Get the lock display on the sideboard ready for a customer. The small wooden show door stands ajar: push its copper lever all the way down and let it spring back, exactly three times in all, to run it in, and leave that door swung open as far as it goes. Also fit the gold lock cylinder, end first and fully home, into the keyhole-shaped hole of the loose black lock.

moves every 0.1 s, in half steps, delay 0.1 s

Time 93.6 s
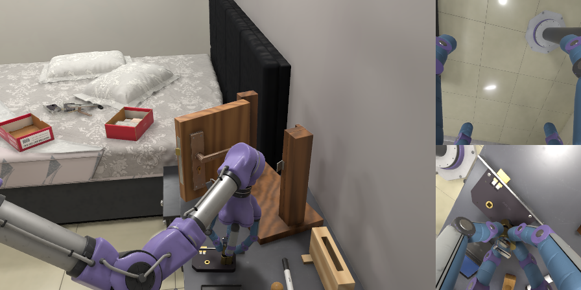C529 R506700463485598491599515497027t500476678i512500678m500522678r486499678 L277579516500600500591500457195t500610679i610500679m500390679r390500679

R504504500508502498500
R501504493512502494500
R496502493514502488500
R494502492513502487500
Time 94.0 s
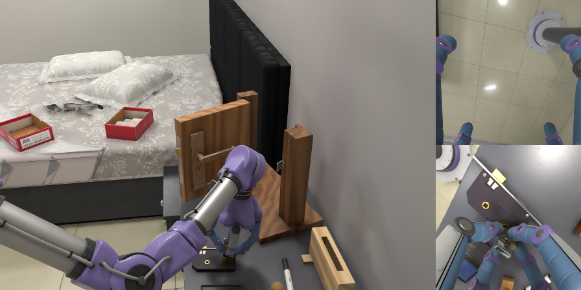C529 R507701463488599498599512496027t500476678i512500678m500522678r486500678 L277579515500600500591500457195t500610679i610500679m500390679r390500679

R492502493511500486500
R491504496504500487500
R495506498502500490500
R498508501
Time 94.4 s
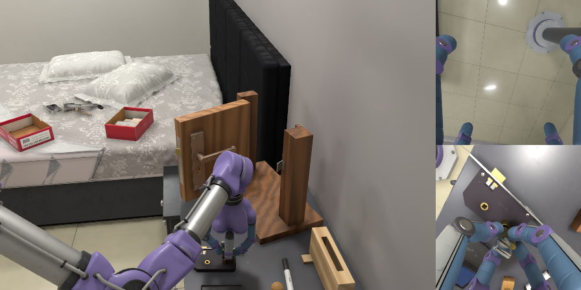C529 R505702462498600503600502496027t500476678i512500678m500522678r486500678 L277579516500600500591500458195t500610679i610500679m500390679r390500679

R501508502500500500500
R499510503496500502500
R499510503
R501508502r520497487
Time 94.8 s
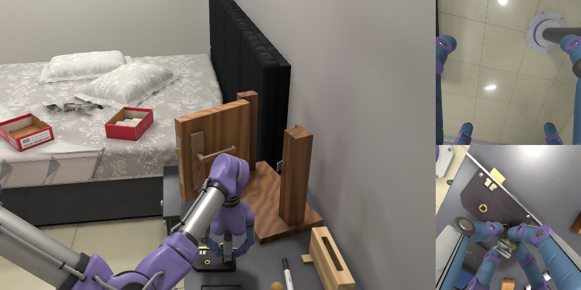C529 R505704462498600502600502496027t500476678i512500678m500522678r486500678 L277579516500600500591500457195t500610679i610500679m500390679r390500679

R502510499
R500514500
R500500500i482499489m498481490
hold
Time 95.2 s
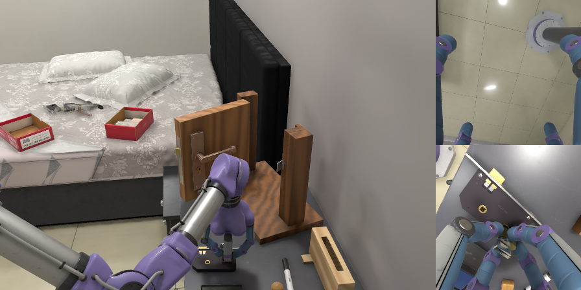C529 R505704462498600502600502497027t500476678i512499678m500522678r486499678 L277579515500600500591500457195t500610679i610500679m500390679r390500679

hold
hold
hold
hold
Rt500510495i489499494m499488495r512498493
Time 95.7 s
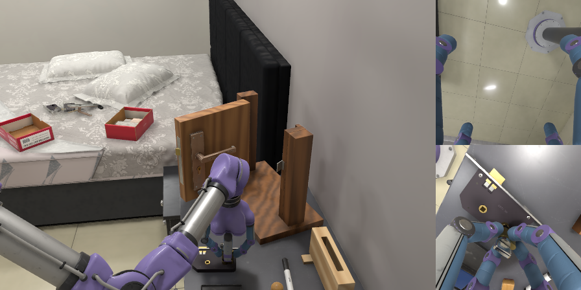C529 R506704462498600502600502496028t500475679i512499678m500522678r485499678 L277579516500600500591500457195t500610679i610500679m500390679r390500679

R500500500t500502499i498500499m500498499r502500499
Rt500498500i502500500m500502500r498500500
R500500500t500496500i504500500m500504500r497500500
Rt500492500i512500500m500508500r489500500
R500496500t500479500i527500500m500521500r476500500
R500474500503500496500t500483500i527500500r471500500
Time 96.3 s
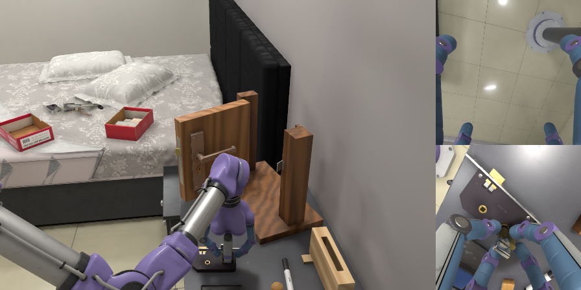C529 R505703462498600502600502496047t500465679i524499678m500531678r475500678 L277579516500600500591500457195t500610679i610500679m500390679r390500679

R500446500504500491500t500491500i521501501r480500501
R503420501509500487500t500499500
R505404502512500483500
R509404504515500477500i502500500
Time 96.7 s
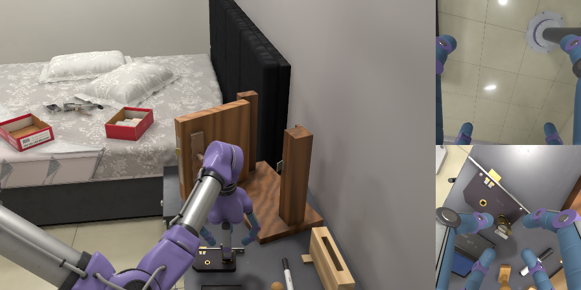C529 R506688463508599508600492496070t500455679i544500679m500545678r456500679 L277579516500600500591500457195t500610679i610500679m500390679r390500679

R512414510518500473500
R512434510518500478500
R511452508515500481500
R507474505
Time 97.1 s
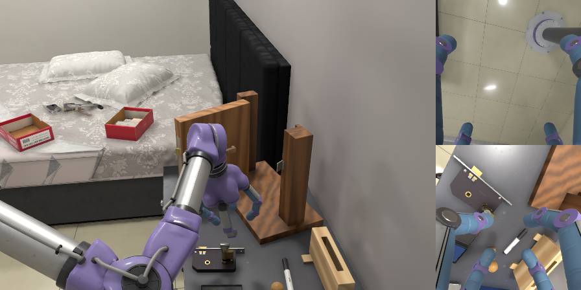C529 R509672465526595519596475494070t500455679i545500679m500545678r455500679 L277579516500600500591500457195t500610679i610500679m500390679r390500679

hold
hold
hold
hold
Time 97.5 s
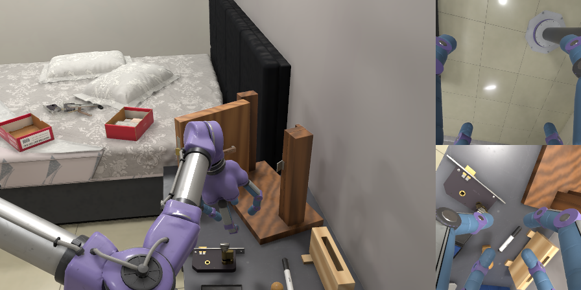C529 R510671465527594520596474494070t500455679i545500679m500545678r455500679 L277579515500600500591500457195t500610679i610500679m500390679r390500679

hold
hold
hold
hold
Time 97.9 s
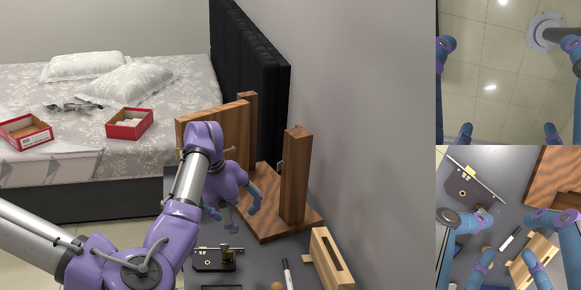C529 R510671465527594520596474494070t500455679i545500679m500545678r455500679 L277579516500600500591500457195t500610679i610500679m500390679r390500679

hold
hold
hold
hold
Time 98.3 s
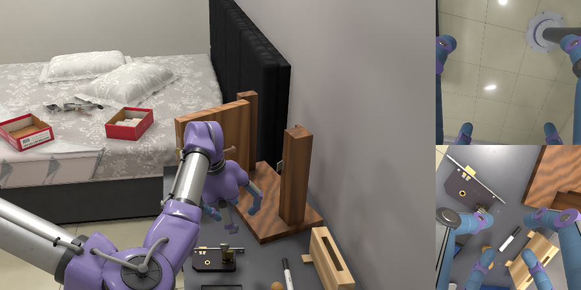C529 R510671465527594520596474494070t500455679i545500679m500545678r455500679 L277579516500600500591500457195t500610679i610500679m500390679r390500679

done
